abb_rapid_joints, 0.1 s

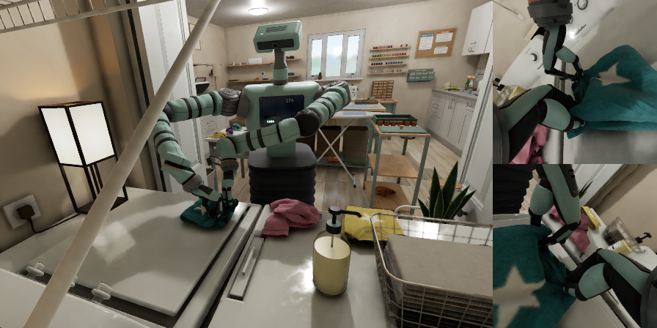R joints 72 67 -89 88 144 -51 -57, 478 -238 50, 1 0 -100, 13 99 0, 0, tips 13 26 104, 18 38 104, 4 39 105. L joints 89 -12 -88 67 81 -104 142, 389 -207 49, 0 0 -100, -99 -13 0, 2, tips 13 -32 105, 20 -45 106, 4 -47 106. Torso joints 343. Base. Camera 1126 -58 470, -93 -10 -35, -8 99 -6
T_ROB_R: MoveAbsJ [71.7,67.3,-88.8,88.1,143.9,-51.5,-57.1], vmax, fine, tool0;
T_ROB_R: g_MoveTo 0.0;
T_ROB_R: Set_thumb [13.4,26.4,104.5];
T_ROB_R: Set_index [18.2,38.2,104.2];
T_ROB_R: Set_middle [3.9,38.8,105.4];
T_ROB_L: MoveAbsJ [88.9,-11.6,-87.7,66.7,80.6,-104.1,142.4], vmax, fine, tool0;
T_ROB_L: g_MoveTo 2.0;
T_ROB_L: Set_thumb [12.7,-31.7,105.1];
T_ROB_L: Set_index [20.5,-45.3,105.6];
T_ROB_L: Set_middle [4.1,-47.2,105.6];
Set_torso [342.5];
Set_base [0.0,0.0,0.0];

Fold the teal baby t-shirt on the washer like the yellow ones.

T_ROB_R: MoveAbsJ [72.3,67.9,-88.5,88.6,144.3,-52.4,-56.4], vmax, fine, tool0;
T_ROB_R: Set_thumb [15.9,51.6,94.1];
T_ROB_R: Set_index [15.3,23.4,96.8];
T_ROB_R: Set_middle [4.3,30.4,100.0];
T_ROB_L: MoveAbsJ [89.7,-11.2,-86.8,67.3,81.6,-105.1,142.4], vmax, fine, tool0;
T_ROB_L: g_MoveTo 0.0;
T_ROB_L: Set_thumb [16.0,-57.5,93.2];
T_ROB_L: Set_index [16.0,-29.0,97.8];
T_ROB_L: Set_middle [3.7,-38.0,101.4];
